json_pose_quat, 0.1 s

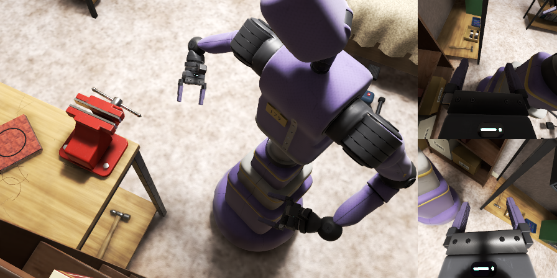R 106 -336 789, 68 56 -48, 74 -52 43, 68. L 181 95 806, 36 -86 -36, -91 -40 5, 68. Camera 475 165 1819, -28 -31 -91, -75 67 0
{"right": {"position": [0.106, -0.336, 0.789], "rotation": [0.045, -0.711, -0.486, -0.506], "gripper": 0.068}, "left": {"position": [0.181, 0.095, 0.806], "rotation": [0.327, 0.698, -0.439, 0.461], "gripper": 0.068}}

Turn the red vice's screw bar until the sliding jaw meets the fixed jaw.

{"right": {"position": [0.107, -0.336, 0.777], "rotation": [0.044, -0.711, -0.486, -0.506]}, "left": {"position": [0.182, 0.094, 0.794]}}
